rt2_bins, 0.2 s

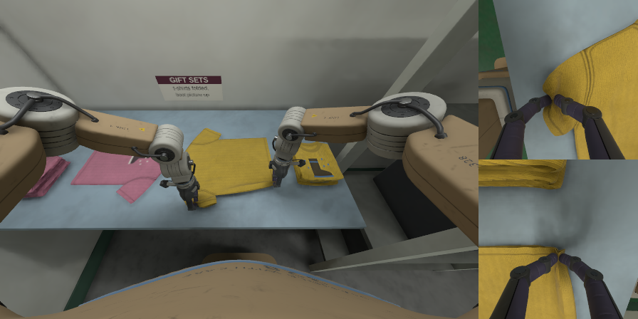R 433 -148 33, 0 0 -100, -100 0 0, 0, tips 0 -8 146, 0 8 147. L 346 169 36, 0 0 -100, 100 0 0, 0, tips 0 0 144, 0 -16 145. Base. Head 0 52. Camera 95 0 618, 61 0 -79, 0 -100 0

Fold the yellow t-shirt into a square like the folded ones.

0 121 128 130 128 128 128 254 128 128 128 128 128 128 121 128 131 128 128 128 255 128 128 128 128 128 128 128 128 128 128 128
